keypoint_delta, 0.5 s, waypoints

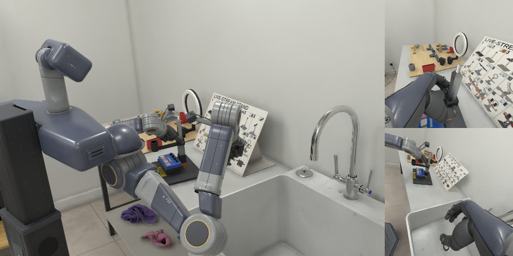R 49 536 1073, -17 98 6, 32 0 95, 35, tips 15 22 125, 23 71 125, 7 72 125, -10 41 66, -22 39 59. L -110 674 1634, 62 75 24, 36 0 -93, 36, tips 16 -21 124, 24 -72 125, 6 -73 125, -10 -42 58, -22 -41 52. Base. Camera 828, -3 36 93, 100 8 0

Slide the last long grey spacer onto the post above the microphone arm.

R500500500498500496501500504t500500500r500500500l500500499 L496494499501501495498501503t500501500i500500500m500500500r500502507l501501507 B500500500
